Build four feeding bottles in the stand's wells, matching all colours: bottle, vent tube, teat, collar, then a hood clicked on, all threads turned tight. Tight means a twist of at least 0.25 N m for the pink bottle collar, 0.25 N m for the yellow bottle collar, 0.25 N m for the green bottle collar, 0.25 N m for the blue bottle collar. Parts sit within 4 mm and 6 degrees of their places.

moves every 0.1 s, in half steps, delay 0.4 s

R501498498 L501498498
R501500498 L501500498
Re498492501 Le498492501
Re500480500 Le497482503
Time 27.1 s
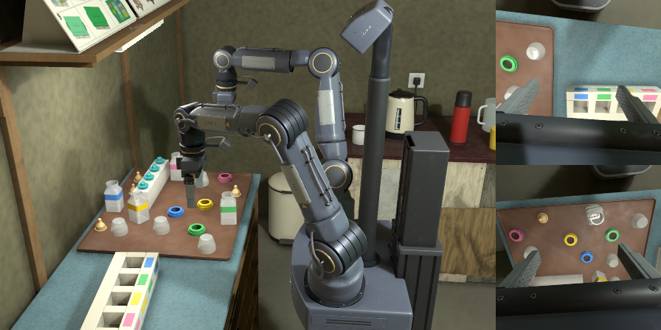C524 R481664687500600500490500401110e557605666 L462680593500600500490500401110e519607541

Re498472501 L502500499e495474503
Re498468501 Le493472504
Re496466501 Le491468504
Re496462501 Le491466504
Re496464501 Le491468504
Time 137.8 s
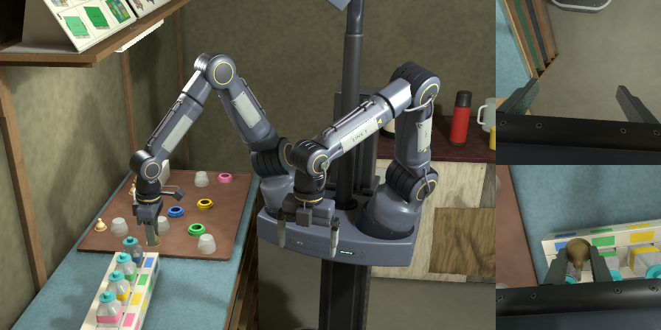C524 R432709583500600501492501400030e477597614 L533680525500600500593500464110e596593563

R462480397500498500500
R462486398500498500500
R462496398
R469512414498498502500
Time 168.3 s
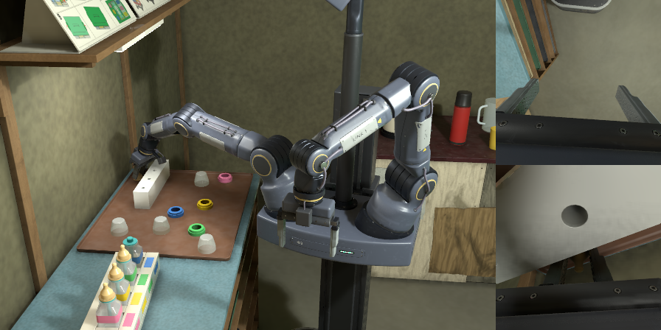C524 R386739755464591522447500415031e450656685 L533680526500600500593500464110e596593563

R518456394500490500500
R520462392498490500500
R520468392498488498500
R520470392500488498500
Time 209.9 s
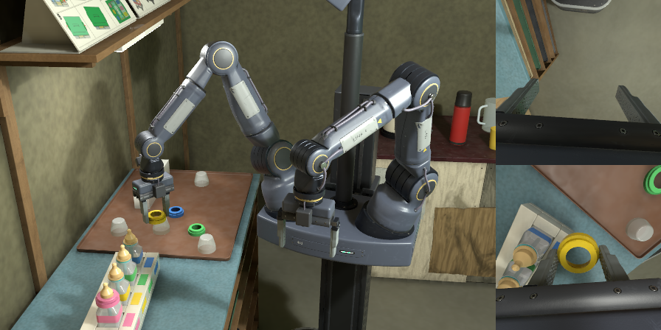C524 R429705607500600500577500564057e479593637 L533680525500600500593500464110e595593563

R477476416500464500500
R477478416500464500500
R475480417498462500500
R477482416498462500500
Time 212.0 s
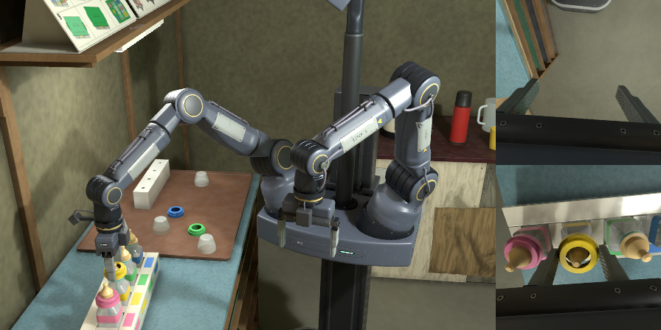C524 R412711550500600500503500600057e457618604 L533680525500600500593500464110e596593563

R502504502
R502504502
R502502502
hold
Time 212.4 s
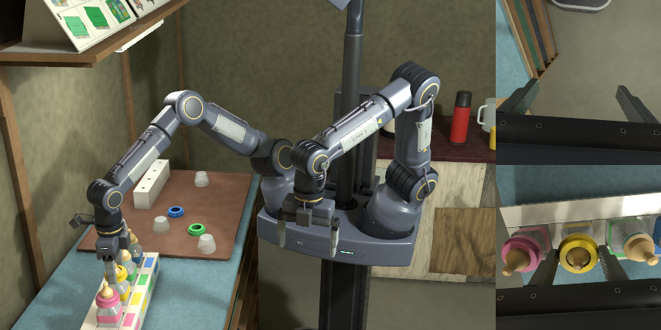C524 R412714550500600500503500600057e457618603 L533680525500600500593500464110e596593563

hold
R502500502500524502500
R502500502500554502500
R502502502500582500500
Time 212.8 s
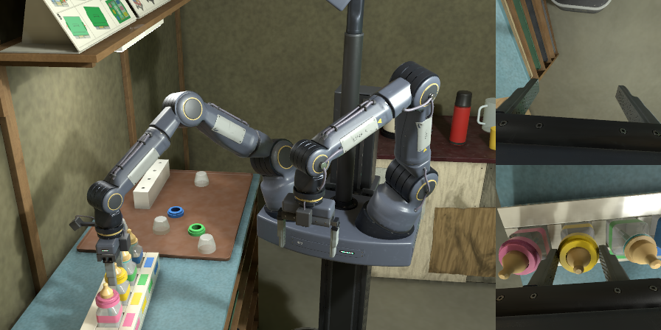C524 R412715550500600500503500600057e457619603 L533680525500600500593500464110e596593563

R502502502500600500500
R502502502500608500500
R502502502500610500500
R502502502500612500500
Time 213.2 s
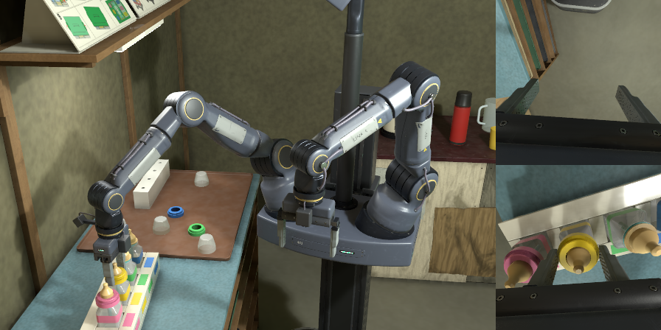C524 R412715550500600500522500598057e457618602 L533680525500600500593500464110e596593563

R502502502500612500500
R502502502500612500500
R504502501500610500500
R504502501500612500500
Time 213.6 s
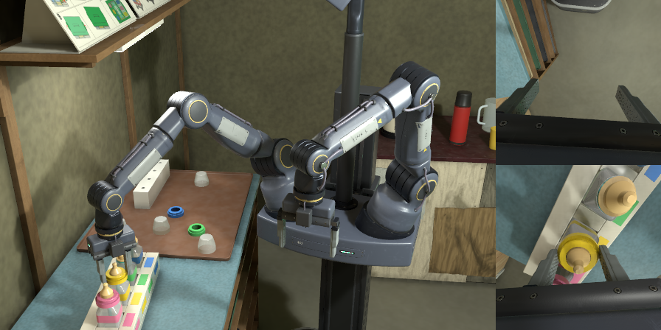C524 R412715550500600500583500556057e460617598 L533680525500600500593500464110e595593563

R504502501500612500500
R504502501500614500500
R504502501500612500500
R504504501500612500500e522508468
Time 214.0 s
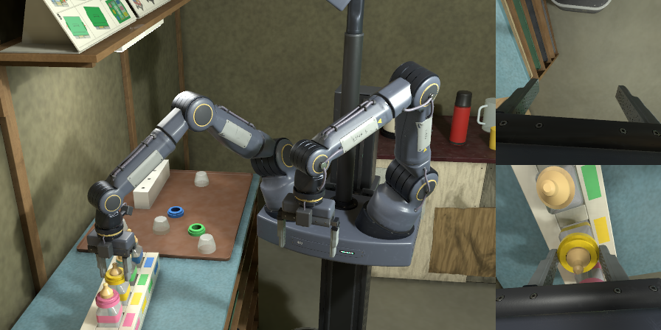C524 R412715550500600500595500467057e464617594 L533680525500600500593500464110e596593563

R504504501500610500500
R504504501500610500500
R504504501500612500500
R504504501500612500500
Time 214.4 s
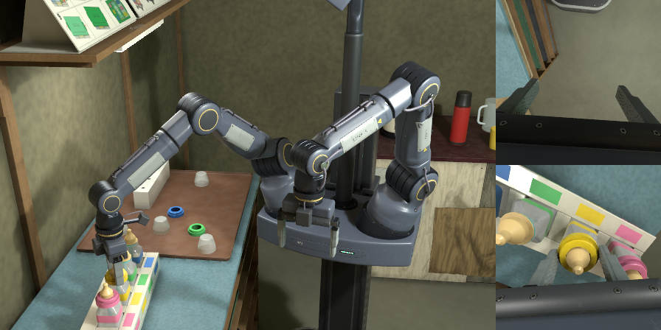C524 R412716550500600500549500413057e468617589 L533680525500600500593500464110e596593563

R504504501500610500500
R504504501500610500500
R504504501500612500500
R504504501500610500500
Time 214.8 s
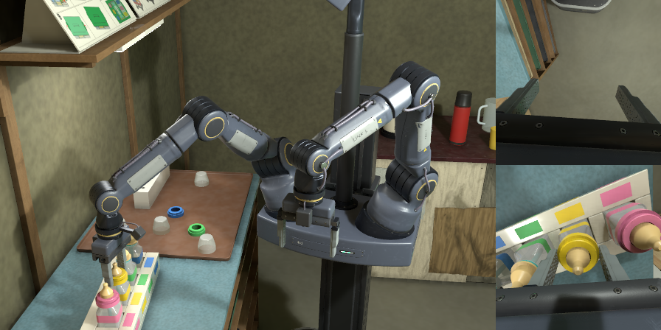C524 R412716550500600500460500408057e472618583 L533680525500600500593500464110e595593563

R504504499500608500500e520520471
R504502499500590500500
R504502499500566500515
R502502502498540500500
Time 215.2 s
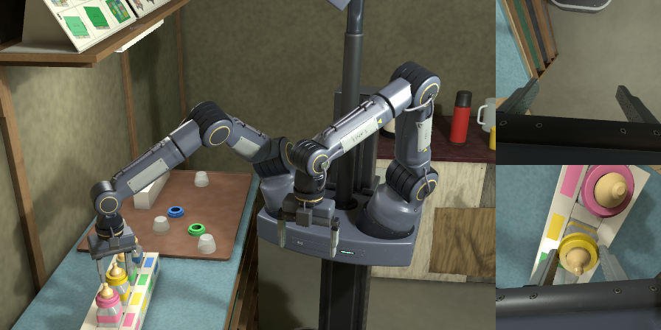C524 R412716550500600500406500467057e476620579 L533680525500600500593500464110e595593563

hold
hold
hold
R504500499
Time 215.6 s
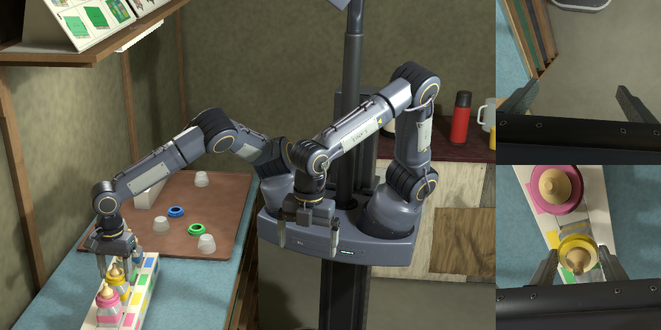C524 R412716550500600500402500521057e479623574 L533680525500600500593500464110e595593563

R504498499500496500500
R502498500500476502500
R502498502500450502500
R502498502500422500500
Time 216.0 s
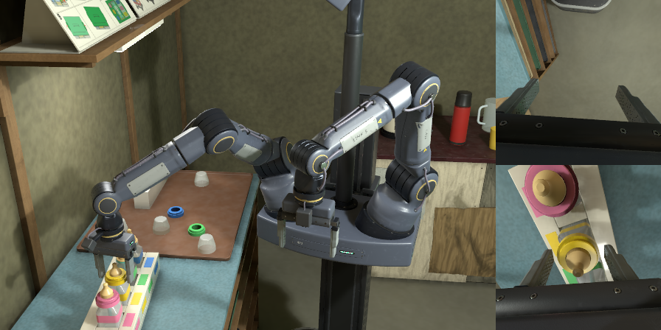C524 R412716550500600500404500528072e479623574 L533680525500600500593500464110e596593563

R502498502502404500500
R500498502500396500500
R502496502500394500500
R502496502500394500500e486494516
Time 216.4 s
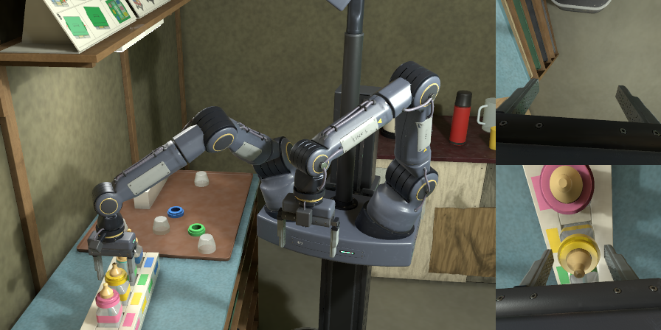C524 R412717549499600500400499502072e478622575 L533680525500600500593500464110e596593563

R504498501500392500500
R502498502500392500500
R502498502500392500500
R502498500500392500500
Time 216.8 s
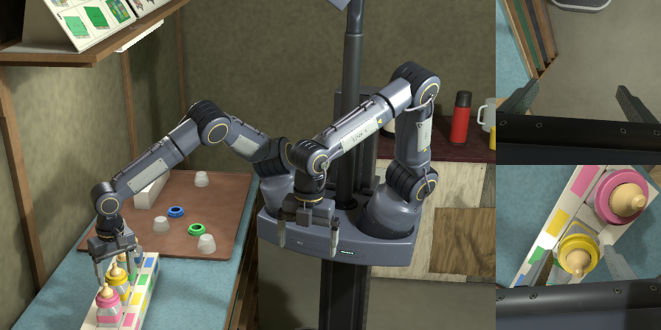C524 R412717550500600500421500439072e474620580 L533680525500600500593500464110e596593563

R502498502500394500500
R502496502500392502500
R502498502500392502500
R502498500500394500500
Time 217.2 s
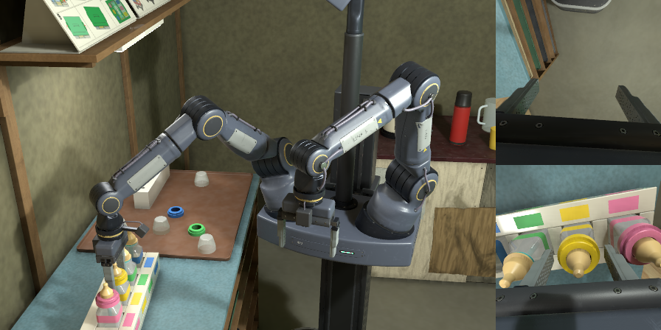C524 R412717550500600500498500400072e471618585 L533680525500600500593500464110e596593563

R502498502502392500500
R502498502502394500500
R502498502500394500500
R502498502500392500500
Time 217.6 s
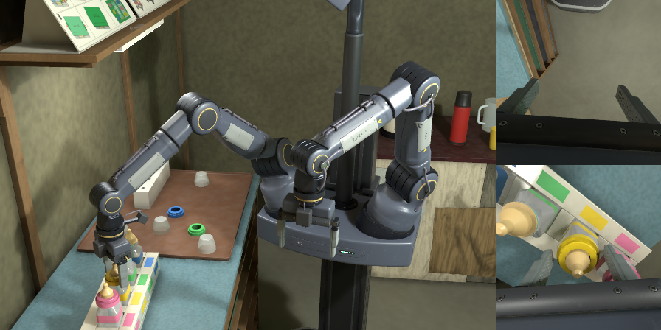C524 R412717550499600500571500430072e467617590 L533680525500600500593500464110e596593563

R502498502500392500500
R502496500500394500500
R502496502500394500500
R504498501500392500500
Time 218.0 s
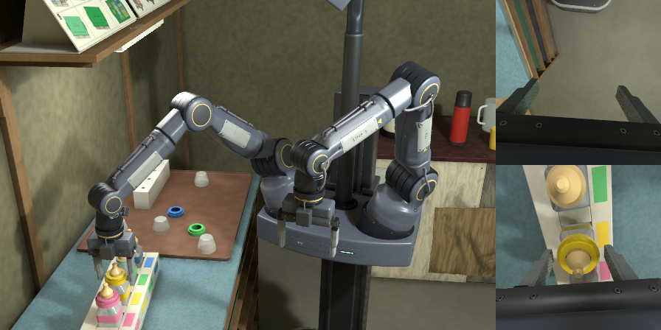C524 R412717550500600500600500501072e463617594 L533680525500600500593500464110e596593563

R504500501500394500500
R502498500500396502500e490506512
R502498500500396500500
R502496502500412500500
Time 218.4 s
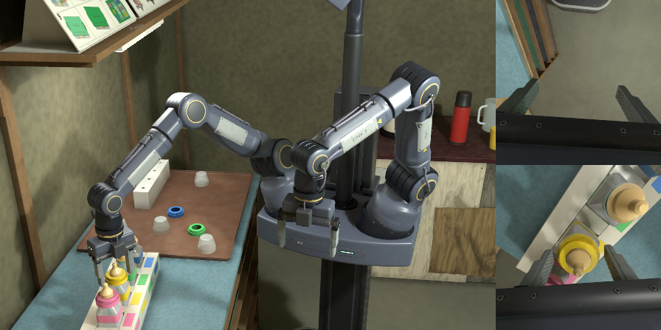C524 R412716550500600500568500573072e459618599 L533680525500600500593500464110e596593563

R502498502500436500500
R504498501500466500500
R502498502500488500500
hold
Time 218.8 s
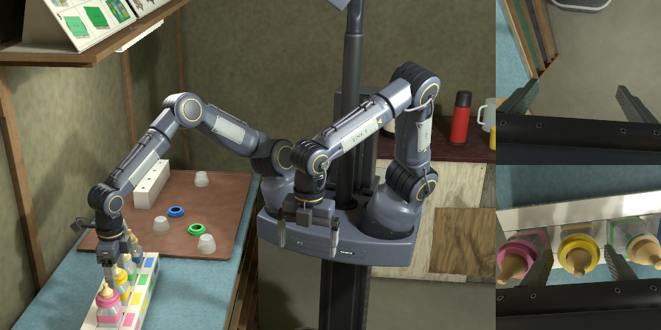C524 R412717549500600500506500600072e456620602 L533680525500600500593500464110e596593563

hold
R502498500498502500474
hold
R504498501500500500500
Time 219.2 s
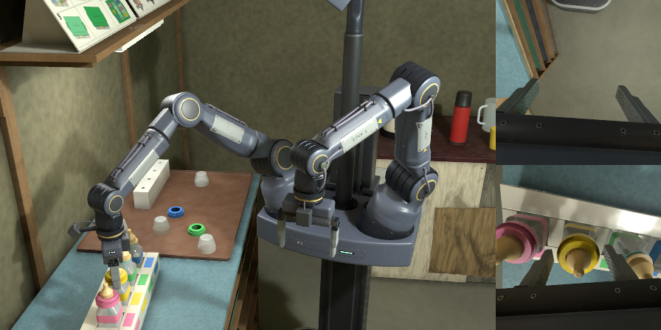C524 R412717550500600500475500597072e455620604 L533680525500600500593500464110e596593563

hold
hold
hold
R502498502500504500500
R502498502500524500500
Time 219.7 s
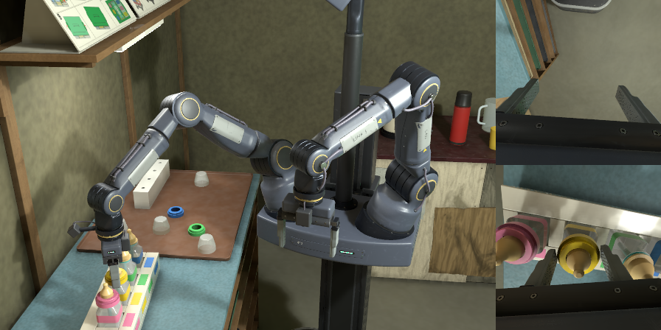C524 R412717550500600500476500597058e455620604 L533680525500600500593500464110e596593563

R502498502500548500500
R502498502500574500500
R502498502500594500500
R502498502500600500500
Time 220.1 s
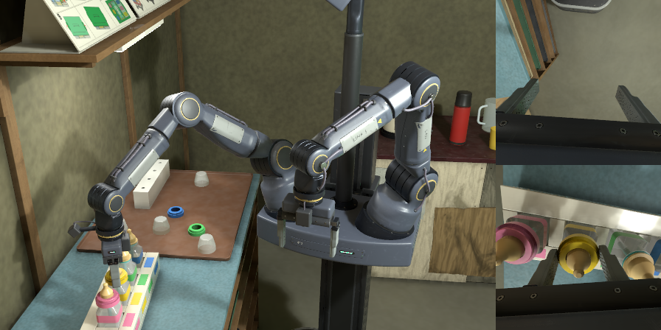C524 R412717550500600500479500598057e455620604 L533680525500600500593500464110e596593563

R502498502500604500500
R505498503502606500500
R505498503502606500500
R504498501500602500500
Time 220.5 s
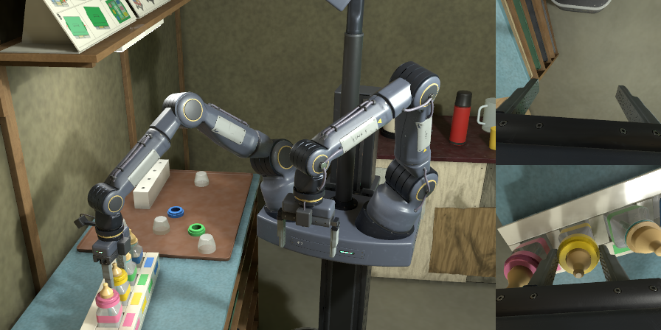C524 R412717549500600499527501596057e457619602 L533680525500600500593500464110e596593563

R502498502500602500500e518500473
R502498502500602500500
R502498502500606500500
R502498502500606500500
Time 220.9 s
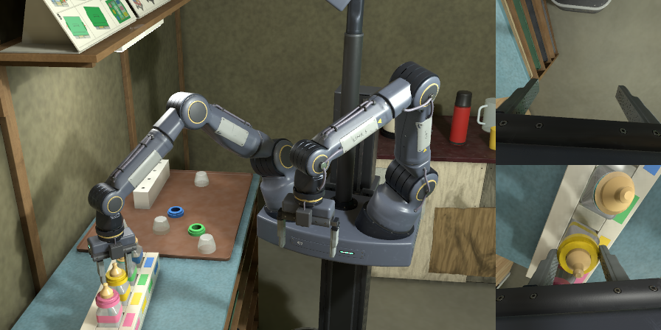C524 R412717549499600500591501541057e460618598 L533680525500600500593500464110e596593563

R502498502500606500500
R502498502500602500500
R502498502500602500500
R502498502500602500500
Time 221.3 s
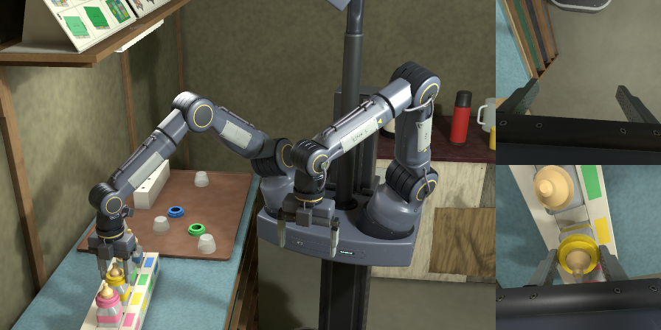C524 R412717550499600500597501476057e464617593 L533680525500600500593500464110e596593563

R502498502500602500500
R502498502500604500500
R502498502500604500500
R502498502500604500500e522510470
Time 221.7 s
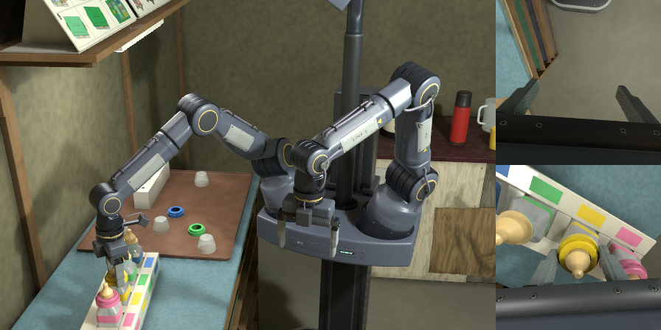C524 R412717549500600500544500410057e467618589 L533680525500600500593500464110e596593563

R502498502500602500500
R502498502500586502500
R502498502500564502500
R503496504500546500500
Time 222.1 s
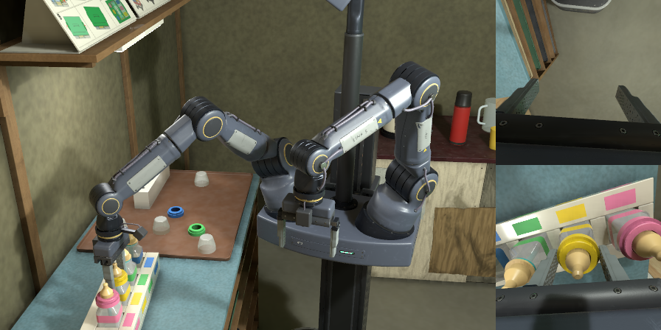C524 R412717549500600500470500405057e471619584 L533680525500600500593500464110e596593563

R503496504500534500500
R502498502502530500500
R502498502502528500500
R502498502500528500500
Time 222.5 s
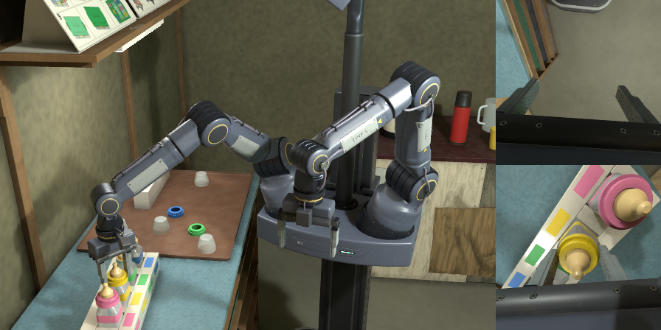C524 R412717549500600499423499437057e474620580 L533680525500600500593500464110e596593563

R503498504500528502500
R503498504500528502500
R502498502500528500500
R502498502502528500500
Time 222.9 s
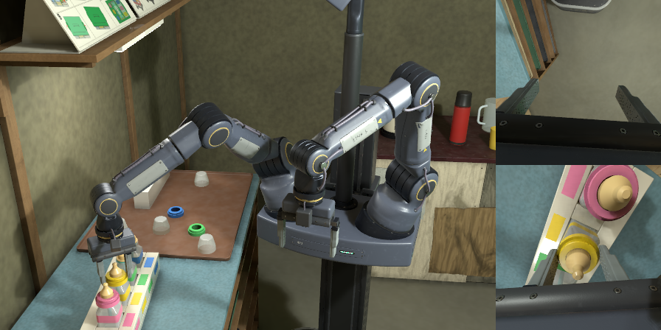C524 R412717549500600500412500453057e475621578 L533680525500600500593500464110e596593563

R502498502500496500500
hold
hold
hold
